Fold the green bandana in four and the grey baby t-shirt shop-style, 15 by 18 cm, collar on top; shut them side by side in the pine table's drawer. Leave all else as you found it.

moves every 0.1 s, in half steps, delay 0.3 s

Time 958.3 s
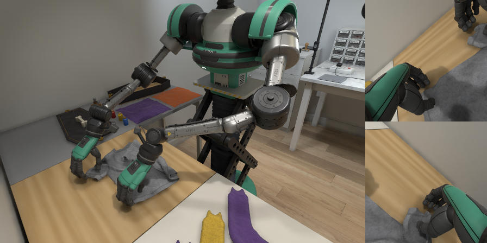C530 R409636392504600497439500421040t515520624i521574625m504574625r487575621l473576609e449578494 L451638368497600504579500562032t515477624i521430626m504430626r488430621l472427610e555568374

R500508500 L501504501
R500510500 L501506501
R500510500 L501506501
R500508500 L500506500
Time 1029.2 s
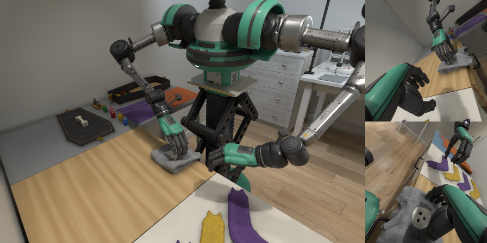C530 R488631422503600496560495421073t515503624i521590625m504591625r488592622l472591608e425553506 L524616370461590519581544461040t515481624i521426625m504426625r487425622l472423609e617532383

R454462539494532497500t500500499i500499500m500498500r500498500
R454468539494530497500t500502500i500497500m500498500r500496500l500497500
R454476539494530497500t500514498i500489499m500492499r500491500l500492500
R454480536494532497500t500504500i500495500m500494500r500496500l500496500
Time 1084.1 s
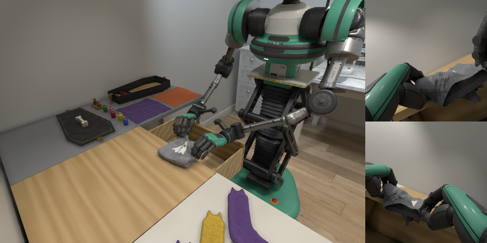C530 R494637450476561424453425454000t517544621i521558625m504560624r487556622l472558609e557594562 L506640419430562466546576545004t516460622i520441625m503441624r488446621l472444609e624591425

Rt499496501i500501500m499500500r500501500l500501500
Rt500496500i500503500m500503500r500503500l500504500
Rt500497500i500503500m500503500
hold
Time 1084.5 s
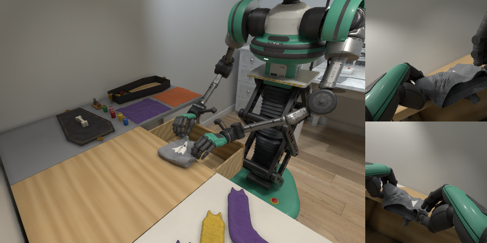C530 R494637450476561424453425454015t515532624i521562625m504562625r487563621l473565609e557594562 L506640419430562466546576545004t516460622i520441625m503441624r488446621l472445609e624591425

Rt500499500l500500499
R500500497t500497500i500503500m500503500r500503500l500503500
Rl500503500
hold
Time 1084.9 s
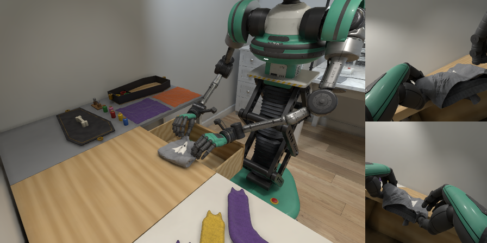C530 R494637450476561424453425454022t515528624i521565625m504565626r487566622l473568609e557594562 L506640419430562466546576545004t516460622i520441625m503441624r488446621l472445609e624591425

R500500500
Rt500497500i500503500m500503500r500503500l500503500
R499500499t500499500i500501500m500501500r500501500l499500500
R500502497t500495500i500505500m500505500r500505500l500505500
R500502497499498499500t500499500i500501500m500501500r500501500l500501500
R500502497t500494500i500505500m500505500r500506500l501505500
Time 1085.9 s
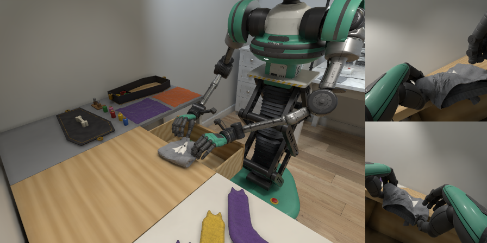C530 R494638449477561424453425454036t515522624i521572625m504572626r487573622l472575609e556594562 L506640419430562466546576545004t516460622i520441625m503441624r488446621l472445609e624591425

R499504496499498499500t501499500i500502500m500502500r500502500l500503500
R500504494499498496500t501495500i500505500m500505500r501505500l500505500
R500502494t500498500i500502500m500503500r500502500l500502500
R497504494t500495500i500504500m500504500r500504500l500504500
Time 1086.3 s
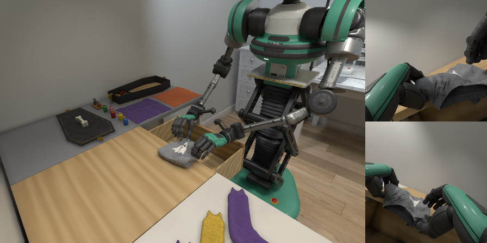C530 R494638448480561423452426453044t514518624i521577625m504577626r487577622l473579609e554594562 L506640419430562466546576545004t516460622i520441625m503441624r488446621l472445609e624591425

R497504494500498500500i500502500m500503500l500505500
R499506493500498497500t500495500i500505500m500504500r500505500l500504500
R499504496500498497500t500496500i500502500r500503500l500504499
R499506496t500495500i500505500m500504500r500504500l500502500
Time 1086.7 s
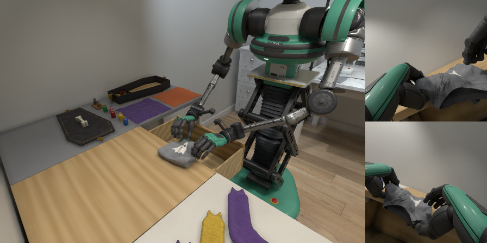C530 R494639447482561423451426453052t515514624i521581625m504581626r487581622l473584609e552594561 L506640419430562466546576545004t516460622i520441625m503441624r488446621l472445609e624591425

R499506496500498500500t500495500i500503500m500504500l500503499
R499506493t500496500i500505500m500504500r500505500
R497504494t500495500i500504500m500503500r500503500
R499504496499500499500t500496500i500505500m500505500r500505500l500503499
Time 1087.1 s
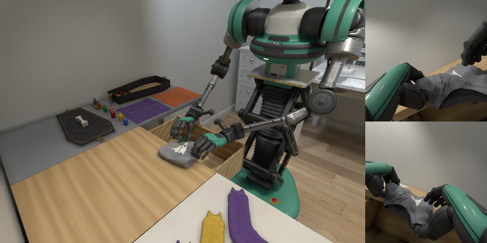C530 R494640446484561422451427453062t515508624i521585625m504586626r487586622l472590609e551594560 L506640419430562466546576545004t516460622i520441625m503441624r488446621l472445609e624591425

R499504496499498499500t500494500i500506500l500504499
R497504494m500505500r500505500l500504498
R496504496t500494500i500506500m500502500r500504500l500503499
R496504496m500505500r500506500l500505498
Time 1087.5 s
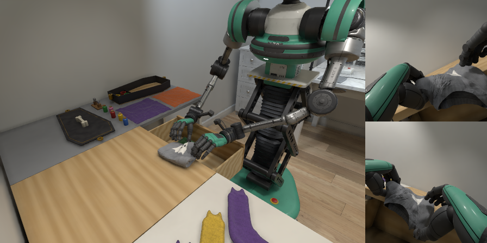C530 R494642444485561422451427453075t515502624i521592626m504592626r487592622l472593608e549594558 L506640419430562466546576545004t516460622i520441625m503441624r488446621l472445609e624591425

R494502494500500497500t500494500i500504500r500505500l500504498
R496502493i500504500m500507500r500506500l500506497
R494502494500498500500t500494499i500506499m500509500r500507500l499507496
R496502496r500506500
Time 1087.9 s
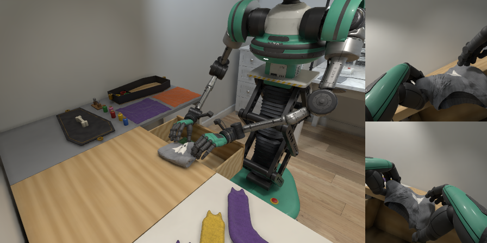C530 R493642443485560422451427453086t515495624i521598626m504595626r487597622l472596607e548594557 L506640419430562466546576545004t516460622i520441625m503441624r488446621l472445609e624591425

hold
hold
Rl501499501
hold
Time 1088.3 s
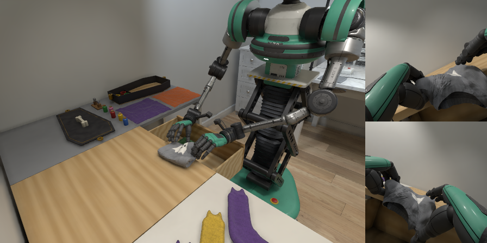C530 R492643442486560421451427452096t515489623i521605625m504605626r487605622l472604602e547594555 L506640419430562466546576545004t516460622i520441625m503441624r488446621l472445609e624591425

Rl501500500
Rl500501500
hold
hold
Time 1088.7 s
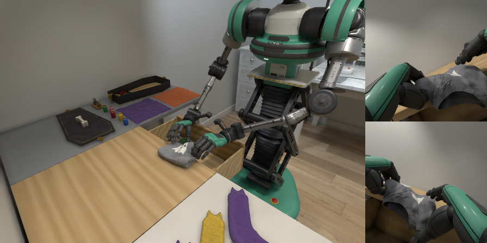C530 R492643442486560421451427452096t515488623i521605624m504606626r487607622l472604603e547594555 L506640419430562466546576545004t516460622i520441625m503441624r488446621l472445609e624591425

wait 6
R499506496
R496512493
R493514490
R490510490499500501500
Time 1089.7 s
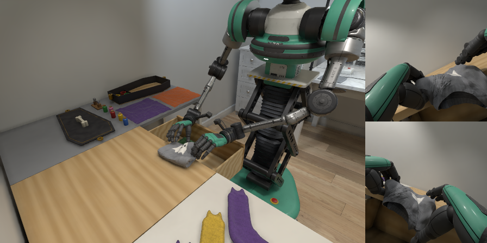C530 R492643442487560421451427452096t515488623i521605624m504606626r487607622l472605602e547594555 L506640419430562466546576545004t516460622i520441625m503441624r488446621l472445609e624591425

R489508489497500503500
R490506487
R489504486497500503500
R487502487496500504500
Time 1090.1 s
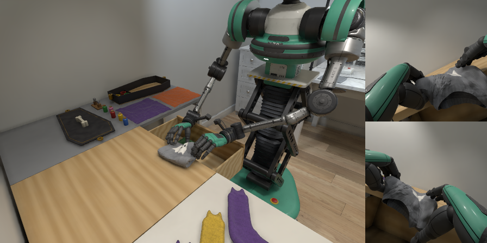C530 R491645440486560421451427452096t515488623i521605624m504606626r487607622l472605602e545595552 L506640419430562466546576545004t516460622i520441625m503441624r488446621l472445609e624591425

R487502487494500506500
R487500487496500504500
R487500487496500504500
R487498487t500501500m500499499r501499500l500499501
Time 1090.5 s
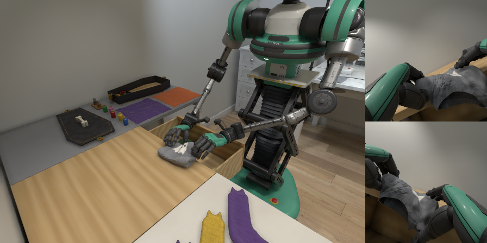C530 R488646438485558420453424454096t515488623i521605624m504606626r487607622l472605602e544595548 L506640419430562466546576545004t516460622i520441625m503441624r488446621l472445609e624591425

R489498489497500503500
R490496490496500504500t500502501i500498501m500498500r500498500l500498501
R491498492
R491496492496500504500t500503501m500497500r500498500
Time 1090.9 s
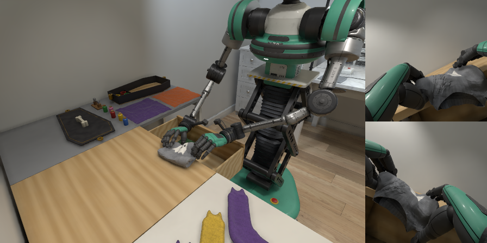C530 R485646435483555418455422457096t515488623i521605624m504606626r487606622l472605602e542595543 L506640419430562466546576545004t516460622i520441625m503441624r488446621l472445609e624591425

R491496492496502504500i500498501r500498500l500498501
R491494492496502504500t500504501i500497501m500498500l500501500
R493494493497500503500t500504501i500498500r500494500l500497502
R497494497497500503500t500512502i499496501m500497500l500496502
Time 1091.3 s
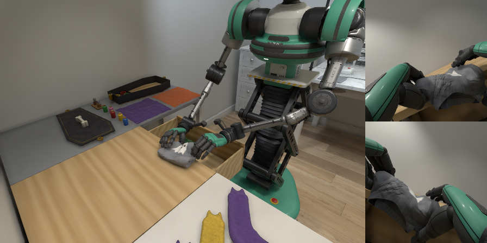C530 R483646433482552417457420458096t515490624i521603625m504604625r487604622l472602603e541595539 L506640419430562466546576545004t516460622i520441625m503441624r488446621l472445609e624591425

R500492500t500519503i499493502m500495501
R504492504t500501499i500502499m500495500r500498500l500499500
R506490506t500496498i500498498m500495500r500496500
R507492507i500502498m500496500l500497502
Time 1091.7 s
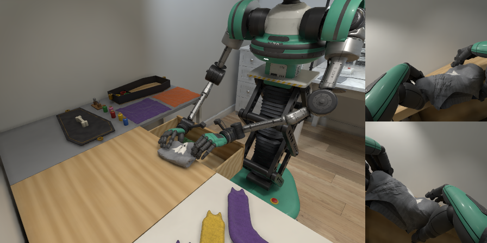C530 R482644432480550416459417461088t515497625i521598627m504601625r488598622l472600605e541595537 L506640419430562466546576545004t516460622i520441625m503441624r488446621l472445609e624591425

Rt500499499i500499499m500497500
Rt500503500m500499500r500497500l500495503
Rt500512501i500494501m500497500r500496500l501495502
Rt500502500i500499500m500499500r500499500l500499500
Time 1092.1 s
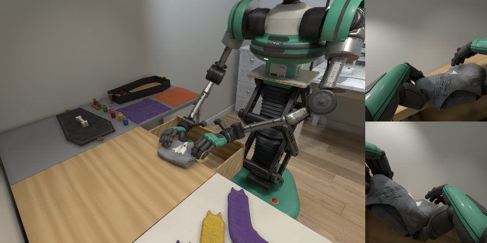C530 R483643433480549415459417461080t515500625i521595626m504595625r488594622l472598605e542595539 L506640419430562466546576545004t516460622i520441625m503441624r488446621l472445609e624591425

Rt500497500m500501500r500502500l500503499
Ri500501499m500501499
Rm500501500
hold
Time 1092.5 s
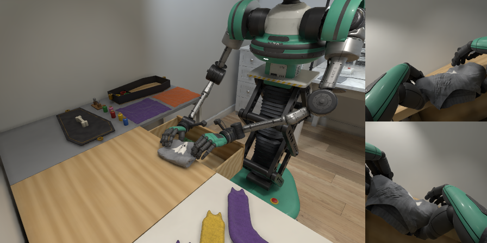C530 R483643433480549415459417461070t515507625i521592626m504592626r488591622l473591608e542595540 L506640419430562466546576545004t516460622i520441625m503441624r488446621l472445609e624591425

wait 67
R506494506t500501500i500498501m500497500r500498500l500498501
R510490510501500499500i500497501m500499500r500494500l500495502
R511490511t500507501i500494501m500498500l500494502 L501500501
R509490508501500499500t500502500i500497500m500496500r500497500l500497501
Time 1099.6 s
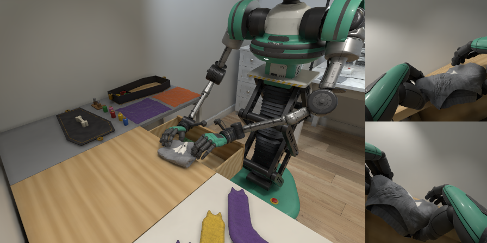C530 R483643433480549415459417461077t515501625i521593625m504594625r488593622l472595607e542595540 L506640419430562466546576545004t516460622i520441625m503441624r488446621l472445609e624591425

R507494507t500502499m500495500r500497500l500497500
R506494506501498499500t500502499i500499499m500495500r500495500l500496500
R506496506i500498500m500495500l500496500
R504494504501500499500t500505500i500496500m500495500r500495500l500495500
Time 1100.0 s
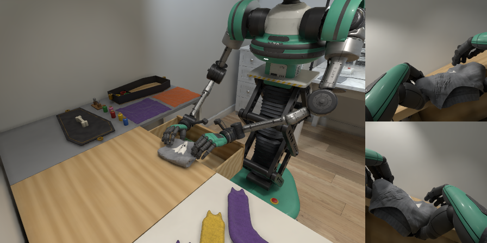C530 R485641435480550416459418460069t515505625i521588626m504591625r488588622l472589609e543595544 L506640419430562466546576545004t516460622i520441625m503441624r488446621l472445609e624591425

R504494504t500505500i500495500m500495500r500496500
R504496501501500499500t500505500i500494500m500495500r500495500l500495500
R503500503t500505500m500495500r500496500
R503498503501500499500t500505500i500495500m500495500r500495500l500495500
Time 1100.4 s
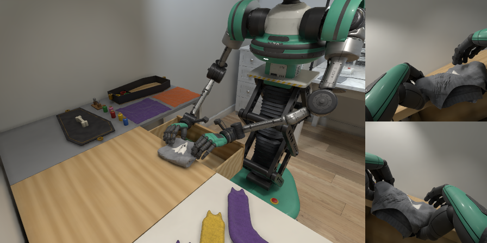C530 R486640436481551416458419459063t515507624i521586626m504584625r488583622l472584609e544595546 L506640419430562466546576545004t516460622i520441625m503441624r488446621l472445609e624591426

R503498503503500497500t500504500i501495500m500495500r500496500
Rt500504500i501495500m500495500r500495500l500495500
R501500501503500497500t500504500i500494500m500495500r500496500
R503500503t500507500i500494500m500495500r500494500l500495500
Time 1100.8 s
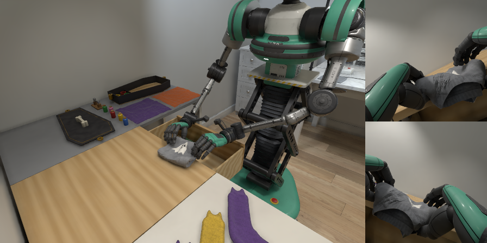C530 R487640436482552417457420459050t515513624i520579626m504578626r488577622l472578609e544595548 L506640419430562466546576545004t516460622i520441625m503441624r488446621l472445609e624591426

R503500503503500497500t500505500i500494500m500495500
R503500503t500506500i500494500m500495500r500495500l500495500
R503500503503500497500i500495500m500495500
R503500503t500505500i500494500m500494500r500495500l500495500
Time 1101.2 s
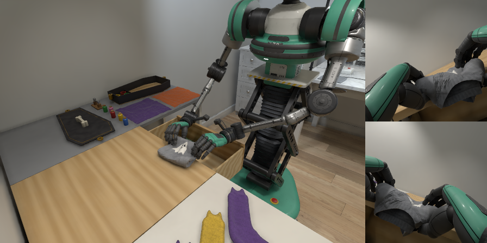C530 R487640437483554418456421457038t515519624i521572626m504571626r488571622l472573609e544595549 L506640419430562466546576545004t516460622i520441625m503441624r488446621l472445609e624591426

R503500503503500497500t500505500
Rt500505500
Rt500505500
R500500500t501507498i500494499m500497499r500494500l500494500
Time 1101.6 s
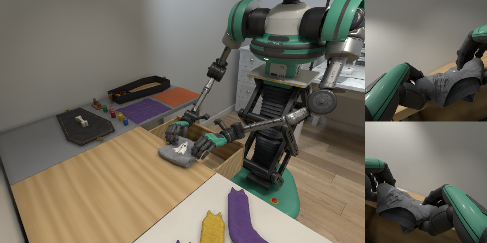C530 R488640437484556419455422456026t515524624i521565626m504565626r488566622l472568609e544595550 L506640419430562466546576545004t516460622i520441625m503441624r488446621l472445609e624591426

Rt501514496i499490497m500494498r500491500l500492500
Rt502519493i499488496m500493497l501492500
Rt501515495r500495499
Rm500496499
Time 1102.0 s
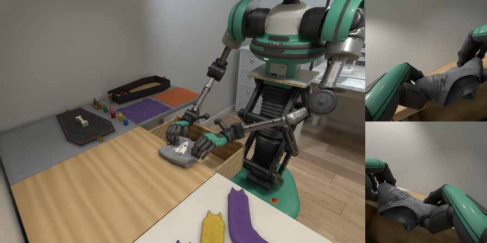C530 R488640438484557419454423455016t515531624i521561626m504562625r488562622l472564609e544594551 L506640419430562466546576545004t516460622i520441625m503441624r488446621l472445609e624591426

Ri500492497m500496499l500499500
Rm500495499r500497499l500499500
Rt501513495i500491497r500496499
Ri499490497m500495498l500499500
Rt501514495l500499500
Rm501494498r501496499l500498500
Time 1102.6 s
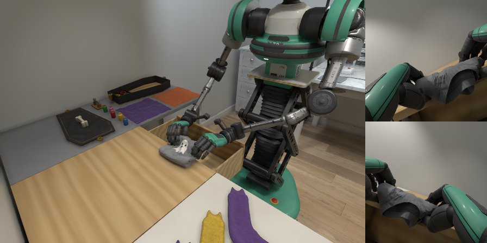C530 R488640438484557419454423455005t516537622i521557625m504558625r487556622l473555609e544594551 L506640419430562466546576545004t516460622i520441625m503441624r488446621l472445609e624591426

Rt501515495
Ri500490496
Rr501496498
Ri500489497m500494498l500499500
R501500501 L500498500
R501498501t501516494i499489496 L500496500
R500494500501500499500t501517494i499488496m500493498l500499500 L500492500
R499488499r500497499 L500488500
R499484499 L500484500
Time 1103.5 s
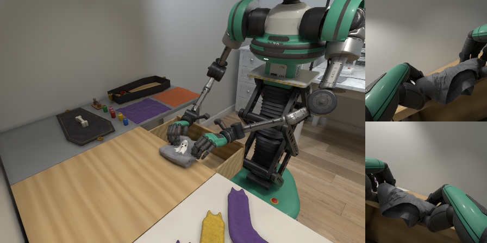C530 R488640438484557419454423455004t516537623i521556626m504557625r488554622l472553609e544594551 L506640419430562466546576545004t516460622i520441625m503441624r488446621l472445609e624591425

R499480499501500499500t501519493i499488495m500493497l500499500 L500482500500500497500
R499478499r500498499 L500480500
R499478499501500499500i500487495l500499500 L499478499501500499500
R500480497500500497500 L499480499
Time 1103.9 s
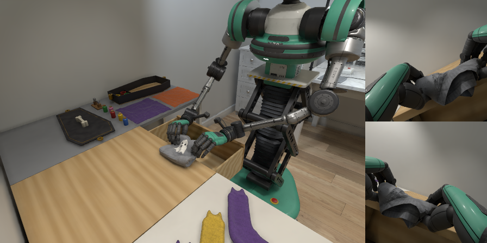C530 R488638438484557420454424455004t516536624i521555626m504555626r488553621l472552609e544594552 L506638419430563466546576545004t516460622i520441625m503441624r488446621l472445609e625591425

R499480499 L499480499501500499500
R497480497503500497500 L500480497503500497500
R497478497l500499500 L497478497e503494486
R496478496 L497480497501500499500m501504499
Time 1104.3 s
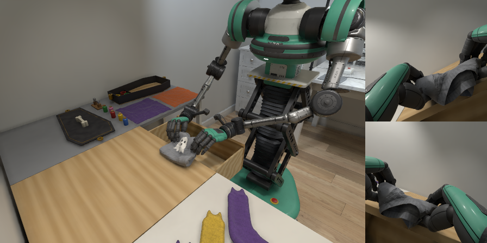C530 R488634437485558420453425454004t516536624i522555626m503555626r488552621l472551609e544593554 L506634419431564466547576546004t516460622i520441625m503441624r488446621l472445609e627591423

R497482497501500499500 L497482497501500499500
R497486497 L497484497
R499490499 L497490497501500499500t501486495i500512496
R499494499 L499494499m500504498
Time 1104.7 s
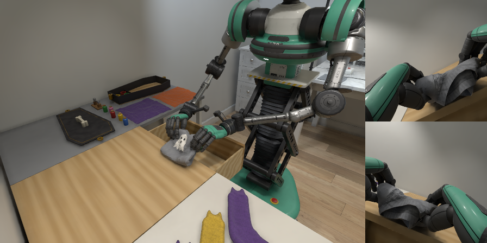C530 R487630437486559421452426453004t516536624i522555626m503555626r488552621l472550609e543592555 L505630418432565467548574547004t516460622i520441625m504441624r488446621l472445609e628590421

Lr500501500
Lm500505498
hold
hold
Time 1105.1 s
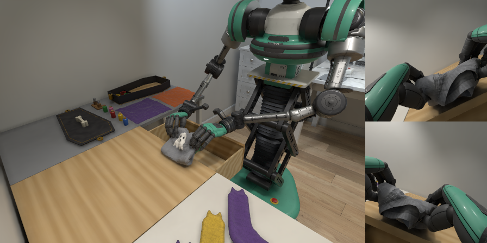C530 R487628436486560421451427453004t516536624i522555626m503555626r488552621l472550609e542592556 L505628418432566468549573547004t516460623i521441625m504441625r488446621l472445609e628590420

hold
R503496503501500499500 L503496503
R506492508 L507492507
R511486514501500499500 L513486513501498499500
R517484517501500499500 L517484517
R521484521 L521484521501498496500
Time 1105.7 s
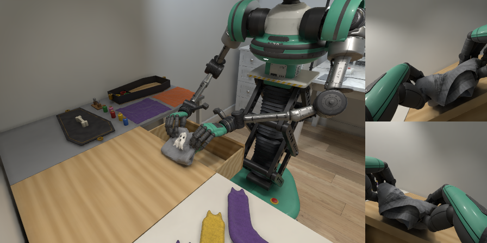C530 R487628437487561422451427452004t516536624i522555626m503555626r488552621l472550609e542592556 L505627418432566468549573547004t516460623i521441625m504442625r488447621l472445609e628590420

R524486524503500497500 L524488524
R523490525 L524492524501500496500
R526494525503500497500 L526496525503500497500
R527502527504500496500 L527500527504500496500
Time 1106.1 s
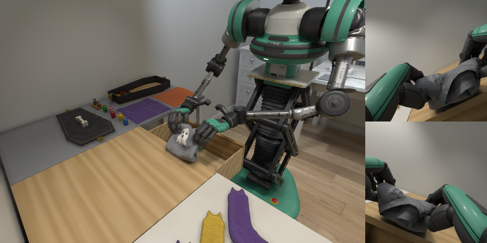C530 R490625440487561422450428452004t516536624i522555626m503555626r488551621l472550609e544591561 L509624422434568468550572549004t516460623i521441625m504442625r488447621l472445609e631591420

R530506530504500496500 L530506530504500496500
R530510530503500494500 L528510528504500496500l500501500e516504501
R527516527503500494500 L527516527504500496500
R519520518506500494500 L519518518506500494500
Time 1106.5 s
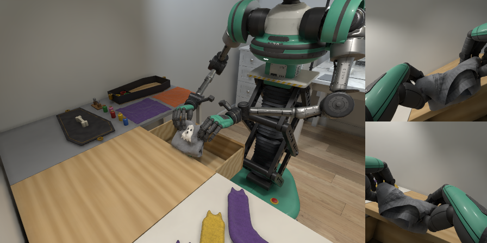C530 R496624446489564424448431449004t516536624i522555626m503555626r488551621l472550609e548589567 L514624427436570469552569550004t516460623i521441625m504442625r488447621l472445609e635592421

R511520511506500494500 L511520511506500494500
R506524506506500494500 L506524506504500493500
R501532504506500494500 L503532503504498493500
R500536503506500494500 L501536501506498491500
